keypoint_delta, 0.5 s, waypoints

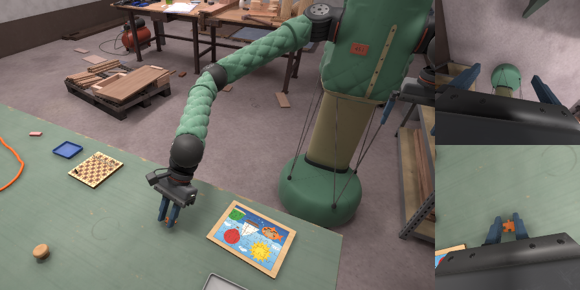R -142 612 419, -31 86 -41, -80 0 60, 25. L 524 402 579, 0 100 0, -89 0 45, 110. Camera 637, 0 63 77, 100 0 0

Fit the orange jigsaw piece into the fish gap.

R473476465575534577557534606 L500501499500499500500500500
